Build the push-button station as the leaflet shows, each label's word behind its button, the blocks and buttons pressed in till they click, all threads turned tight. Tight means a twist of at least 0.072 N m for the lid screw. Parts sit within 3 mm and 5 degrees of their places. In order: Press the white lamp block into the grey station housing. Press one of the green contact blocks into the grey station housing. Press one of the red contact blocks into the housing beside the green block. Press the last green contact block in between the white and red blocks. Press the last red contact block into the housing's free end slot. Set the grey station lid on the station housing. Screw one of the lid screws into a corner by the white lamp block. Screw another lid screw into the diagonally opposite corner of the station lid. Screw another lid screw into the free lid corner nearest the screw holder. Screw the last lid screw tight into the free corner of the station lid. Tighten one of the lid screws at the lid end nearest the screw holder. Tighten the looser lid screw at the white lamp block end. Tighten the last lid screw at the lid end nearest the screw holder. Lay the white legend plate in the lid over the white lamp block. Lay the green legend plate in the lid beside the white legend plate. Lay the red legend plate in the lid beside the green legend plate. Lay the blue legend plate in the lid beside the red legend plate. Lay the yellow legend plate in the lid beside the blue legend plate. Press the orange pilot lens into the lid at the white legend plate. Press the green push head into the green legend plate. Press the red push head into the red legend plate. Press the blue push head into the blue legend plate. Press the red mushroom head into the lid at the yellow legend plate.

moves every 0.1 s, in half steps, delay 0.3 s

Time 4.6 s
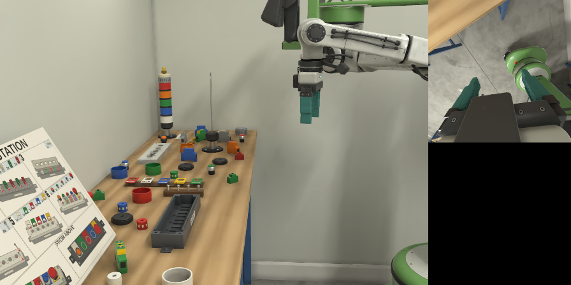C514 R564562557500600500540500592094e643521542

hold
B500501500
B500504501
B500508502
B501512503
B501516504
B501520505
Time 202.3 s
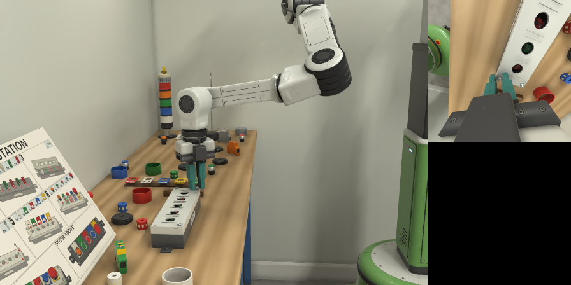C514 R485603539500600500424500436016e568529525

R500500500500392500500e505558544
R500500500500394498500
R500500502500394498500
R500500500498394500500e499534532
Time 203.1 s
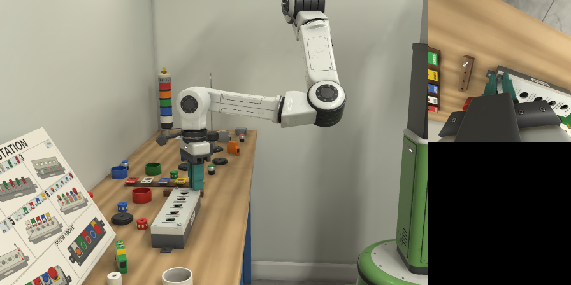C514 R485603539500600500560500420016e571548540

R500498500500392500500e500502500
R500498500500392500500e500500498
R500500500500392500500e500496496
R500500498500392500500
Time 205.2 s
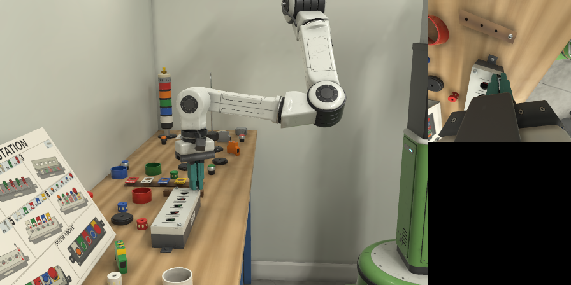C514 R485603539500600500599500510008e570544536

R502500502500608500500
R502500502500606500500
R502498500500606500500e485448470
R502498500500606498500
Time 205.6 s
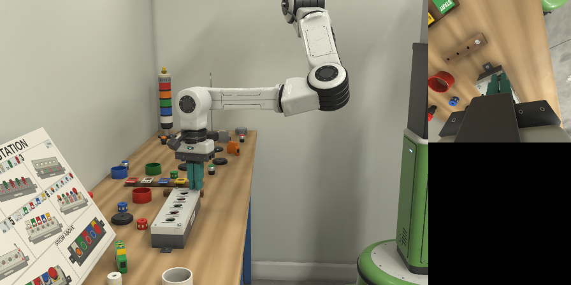C514 R485603539500600500582500443008e569531527

R502498500500606498500
R502498500500606498500
R502498500500606500500e478448480
R502498500500608498500
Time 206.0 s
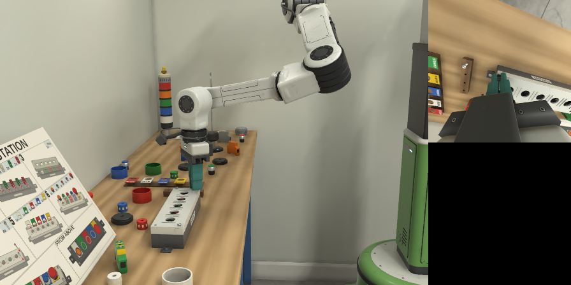C514 R485603539500600500507500400008e565519520

R502498500500608498500e474454487
R502498500500606498500
R502498500500606500500
R502498500500606500500
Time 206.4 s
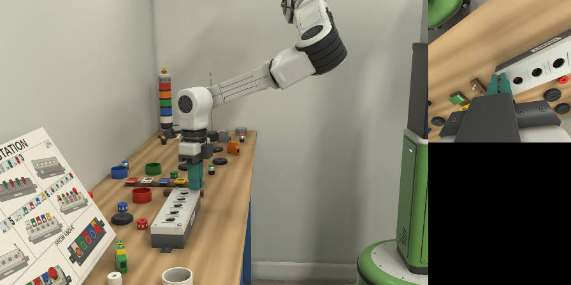C514 R485603539500600500441500420008e559508517

R502498498500606500500
R502498498498606498500
R500498498498608498500e478478500
R500498498498608500500e492490500
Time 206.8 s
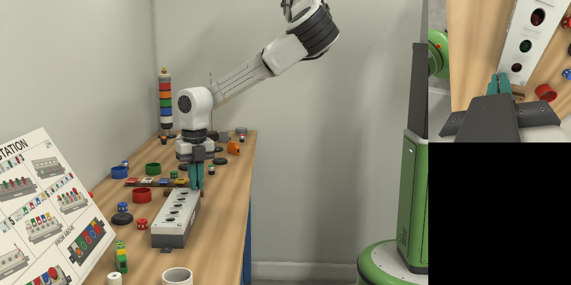C514 R485603539500600500401500486008e553498515

R500498498500606500500e502502500
R500498498500606500500e498498500
R500498498500606500500e500498500
R500498500500608500500e502502500
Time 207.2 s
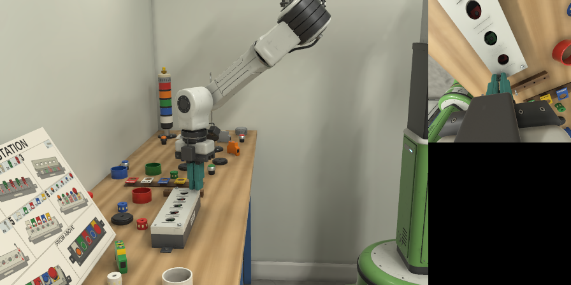C514 R485603539500600500421500562008e551494515

R500498500500608500500e498498500
R500498500500600502510e502502500
R500498500500570502508e504504500
R500498500500536500500
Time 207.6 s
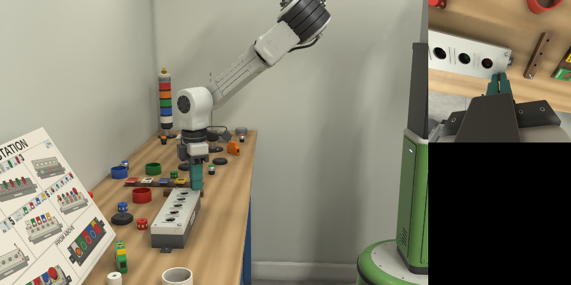C514 R485603539500600500500500600008e550494515

R500498500498514500500
hold
hold
hold
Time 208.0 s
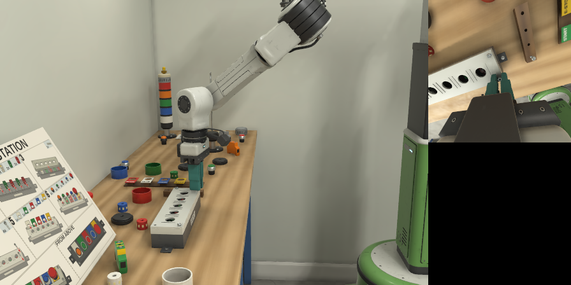C514 R485603539500600500534500594015e550494515

hold
R498498498500454500500
R498498498500410500500e532540501
R500498496498392500500
R502502496500388500500
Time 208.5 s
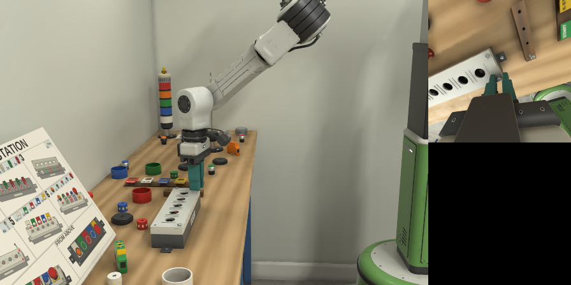C514 R485603540500600500522500597015e551495515

R500502500500390500500e532552509
R502500500500392500500
R500500502500392500500
R500500502500392500500e526554517
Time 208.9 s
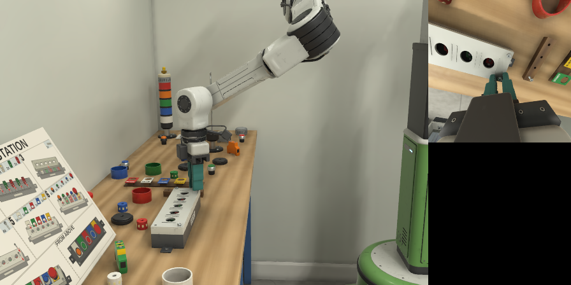C514 R485603539500600500437500577016e558506516

R500500500498392500500
R500500500498394500500
R500500500500394500500e521554524
R502498498500392500500
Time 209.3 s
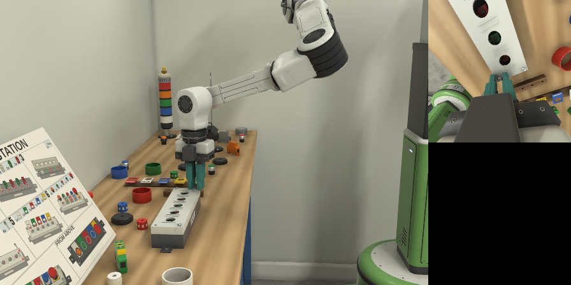C514 R485603539500600500401500517016e564517520

R506500492498390498500e521556532
R506500488498390498500e519556536
R502500498500392500500e513558538
R500500502500392500500
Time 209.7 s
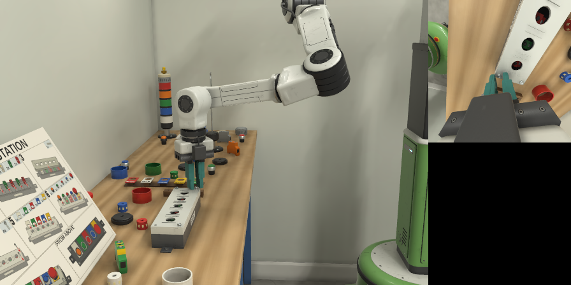C514 R485603539500600500419500441016e568529526

R500500502500392500500
R500500502500394500500e501556548
R500500500498394498500
R500500500498392498500e497534532
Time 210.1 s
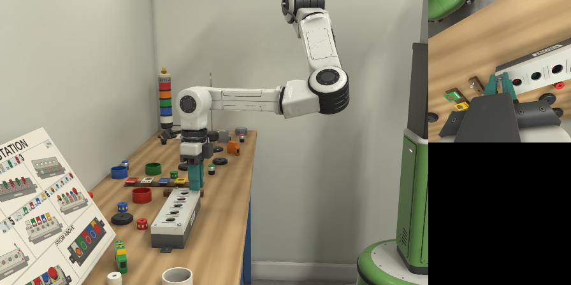C514 R485603539500600501487501401016e571541534

R500500500500392500500e500508508
R500500500500392500500e502500500
R500500500500394500500e500496496
R498498500500394500500e500502502
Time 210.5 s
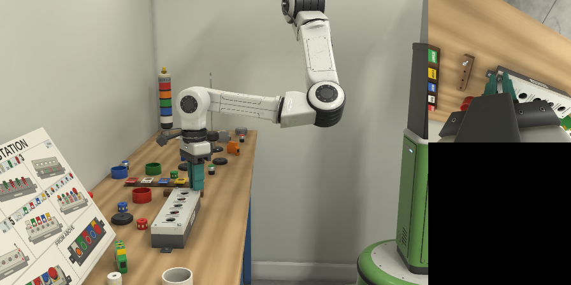C514 R485603539500600500563500422016e571548541

R500498500500392500500e500506506
R500500502500392500500e500504504
R500500500500392500500e500498498
R500500500500392500500e498512514
